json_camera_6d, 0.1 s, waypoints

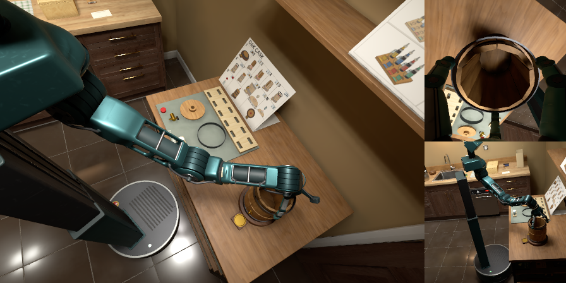R 235 190 759, -11 49 87, -91 30 -29, 148, tips 0 -86 151, 74 43 151, -74 43 151. Base. Camera 925, 12 -49 -86
{"arm": {"position": [0.235, 0.190, 0.759], "rotation": [0.401, 0.819, -0.410, -0.909, 0.301, -0.288], "gripper": 0.148, "thumb": [0.000, -0.086, 0.151], "index": [0.074, 0.043, 0.151], "middle": [-0.074, 0.043, 0.151]}, "base": [0.000, 0.000, 0.000]}

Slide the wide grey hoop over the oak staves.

{"arm": {"position": [0.231, 0.204, 0.784], "rotation": [0.411, 0.816, -0.406, -0.904, 0.308, -0.297], "gripper": 0.140, "thumb": [0.000, -0.062, 0.156], "index": [0.046, 0.023, 0.158], "middle": [-0.044, 0.022, 0.157]}, "base": [0.000, 0.000, 0.001]}
